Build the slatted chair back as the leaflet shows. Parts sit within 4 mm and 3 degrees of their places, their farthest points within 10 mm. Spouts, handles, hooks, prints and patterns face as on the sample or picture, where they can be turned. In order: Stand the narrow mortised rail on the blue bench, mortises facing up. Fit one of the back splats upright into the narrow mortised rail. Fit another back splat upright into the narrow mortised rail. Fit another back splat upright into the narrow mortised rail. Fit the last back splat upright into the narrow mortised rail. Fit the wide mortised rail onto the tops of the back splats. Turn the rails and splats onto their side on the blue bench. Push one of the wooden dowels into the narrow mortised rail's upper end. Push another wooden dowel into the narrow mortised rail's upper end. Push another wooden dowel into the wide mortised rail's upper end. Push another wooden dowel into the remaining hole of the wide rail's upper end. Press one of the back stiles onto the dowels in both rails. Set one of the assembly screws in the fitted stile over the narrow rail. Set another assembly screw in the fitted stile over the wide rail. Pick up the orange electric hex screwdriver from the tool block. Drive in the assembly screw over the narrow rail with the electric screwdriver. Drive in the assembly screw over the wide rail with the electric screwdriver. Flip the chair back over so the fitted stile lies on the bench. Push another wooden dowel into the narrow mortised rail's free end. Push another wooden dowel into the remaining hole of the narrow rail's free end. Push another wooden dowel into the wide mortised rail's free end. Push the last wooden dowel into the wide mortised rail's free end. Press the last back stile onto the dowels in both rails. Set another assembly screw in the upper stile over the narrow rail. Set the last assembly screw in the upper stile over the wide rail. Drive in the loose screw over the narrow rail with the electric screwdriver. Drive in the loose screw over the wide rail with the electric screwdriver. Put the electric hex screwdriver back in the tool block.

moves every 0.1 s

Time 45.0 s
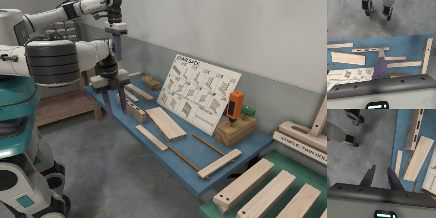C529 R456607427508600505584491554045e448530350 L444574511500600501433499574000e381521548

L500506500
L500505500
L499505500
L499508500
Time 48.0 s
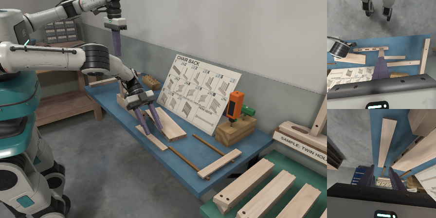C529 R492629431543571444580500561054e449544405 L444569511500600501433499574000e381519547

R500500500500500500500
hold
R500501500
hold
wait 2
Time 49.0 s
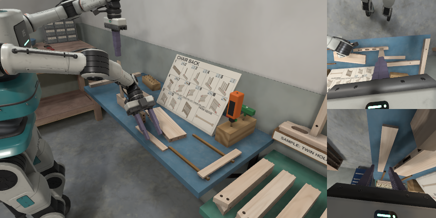C529 R492636431543571444580500560054e447549407 L444569511500600501433499574000e381519547

R499510500
hold
hold
R500500501500499500460
R500500500500500500460
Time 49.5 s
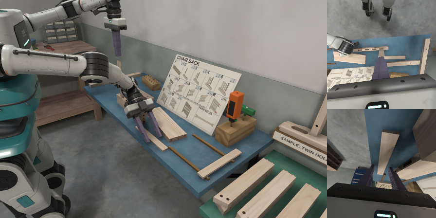C529 R491639431543571444579500561054e447551407 L444569511500600501433499574000e381519547

R500500500500500500460
R500500500500500500460
R500500500500500500473
hold
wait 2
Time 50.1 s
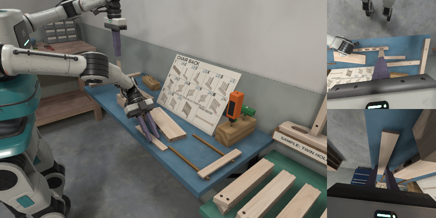C529 R491639431543571444579500561027e447551407 L444569511500600501433499574000e381519547

R499484501501500500500 L490499510500500498500
R499469501502501499500 L478498521500500496500
R497462504507504499500 L469496529501500494500
R495463508512507498500 L466495532501500493500
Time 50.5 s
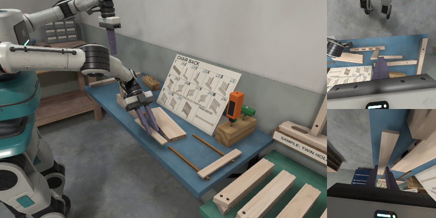C529 R491628432543573447581496559027e450543403 L436568519506600501433503574000e370520556

R494465511515509497500 L467496531501500493500e451503525
R493470513515510497500 L470497528501500495500
R493474515515510497500 L477497521501500496500
R493477517515510496500 L485498514
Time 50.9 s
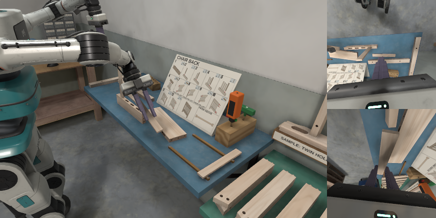C529 R488614437540582459587480544027e452533395 L423566531516599503434508574000e351522565

R492479518515511496500 L492499507500500499500
R492482520514511497500
R492484521514511497500
R492485523514511496500
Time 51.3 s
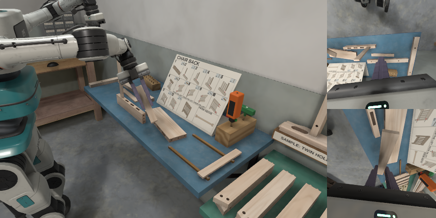C529 R485607445539587470591468526027e452530392 L421566532517599503434509575000e348523566

R491487524514512496500
R491489525513512497500
R491489526513512497500
R491490526513512497500
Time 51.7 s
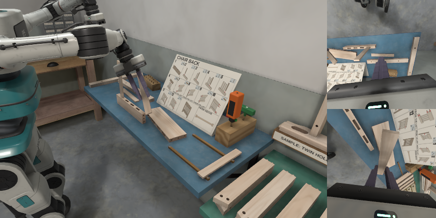C529 R480600457539590483592460498027e452529394 L421566532516599503434509574000e348523566

R491490527513512497500
R491490527513513497500
R491490527513513497500
R491490527513513497500
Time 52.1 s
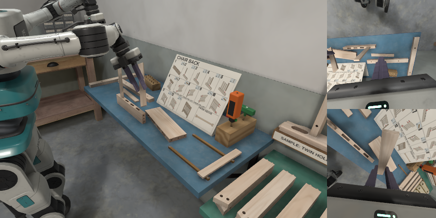C529 R477596467541591492588459475027e451528399 L421566532516599503434509574000e348523566

R491490527514513498500
R490491527514512499500
R489492527513512500500e496497512
R488493527513512501500
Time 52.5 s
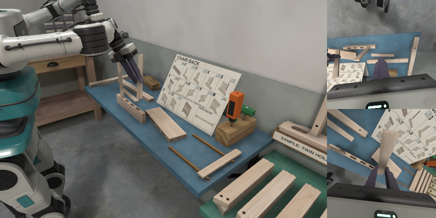C529 R471592481542591504578466448027e449528404 L421566532516599503434509574000e348523566

R488496527514512502500
R487500528515512503500
R484507529514511505500
R482513531514510506500
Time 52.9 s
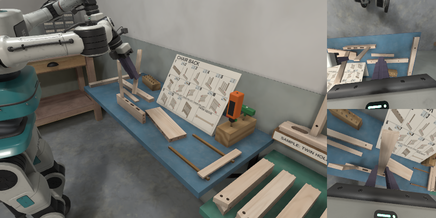C529 R465592493539591515568483429027e448531408 L421566532516599503434509575000e348523566

R483520530513509506500
R485524526511507506500
R490524515
R496520505502501501500
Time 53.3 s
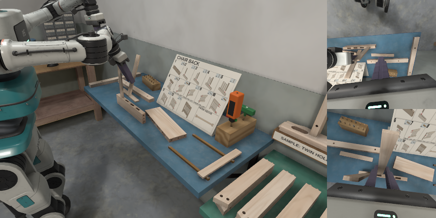C529 R459602504534591525561499421027e446539413 L421566532516599503434509574000e348523566

R499511501
hold
hold
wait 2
R495502496
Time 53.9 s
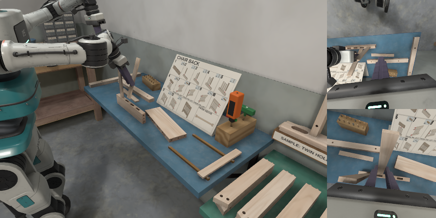C529 R459604504534591525561500420027e446540413 L421566532516599503434509574000e348523566

R490505493501500500500
R493506495
R498506498 L500500500
R500505500
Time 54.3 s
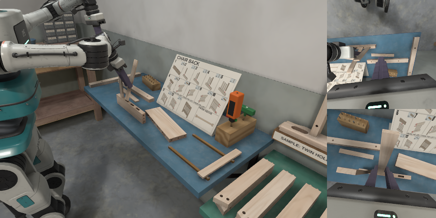C529 R456607502534590526561501420027e447542411 L421566532516599503434509574000e348523566

R500504501
R501502501500500499500
R501501501501500497500
R498499498505501493500
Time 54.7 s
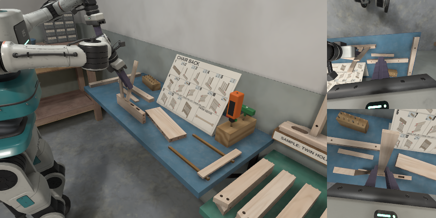C529 R456608503535590527561500420027e447542411 L421566532516599503434509574000e348523566

R494499495508501489500
R492500493509500488500
R491501493509500488500
R492503494508500489500
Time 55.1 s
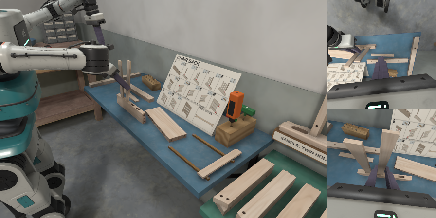C529 R453608500551578538560500420027e448544406 L421566532516599503434509575000e348523566

R493504495506500492500
R496504497503500496500
R499504499
hold
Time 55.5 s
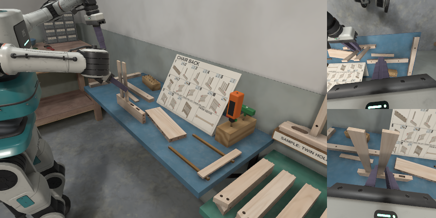C529 R451609499556571543560500420027e448547405 L421566532516599503434509574000e348523566

hold
hold
R500503500499500501500
R500506500
R500507499499500501500
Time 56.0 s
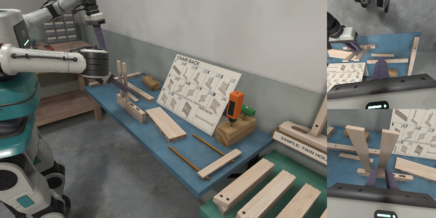C529 R451610499556571542560500420027e448547405 L421566532516599503434509574000e348523566

R499507499
R499509499499500502500
R500511499
R500513499498500503500
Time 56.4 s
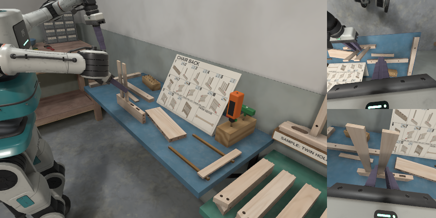C529 R451610499556571542560500420027e448548405 L421566532517599503434509575000e348523566

R500515499
R499516499
R499517499
R499517499497500504500
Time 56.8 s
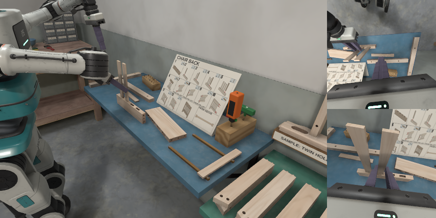C529 R451610499557570543560500420027e448548405 L421566532517599503434509575000e348523566

hold
hold
R499511499498500503500
R500506499499500501514
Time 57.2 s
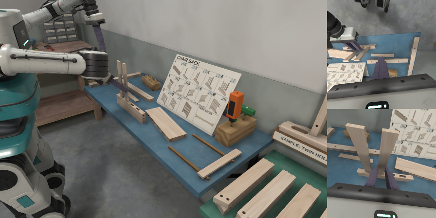C529 R451610499557570543560500420027e448548406 L421566532517599503434509574000e348523566

R500505500
hold
hold
hold
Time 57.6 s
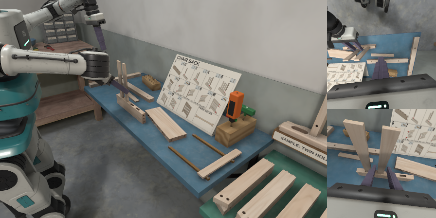C529 R451612499556571542560500420041e448549406 L421566532516599503434509574000e348523566

hold
R498497499
R492488494
R487478486501500499513e505488492
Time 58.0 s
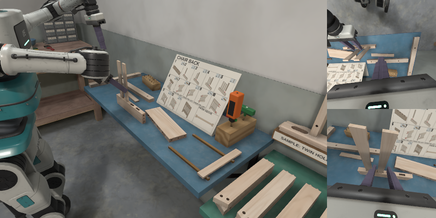C529 R450609498556571542560500420041e448548405 L421566532516599503434509574000e348523566

R494476473e509484479
R506479461500500499500e511483466
R518485456
R528492456
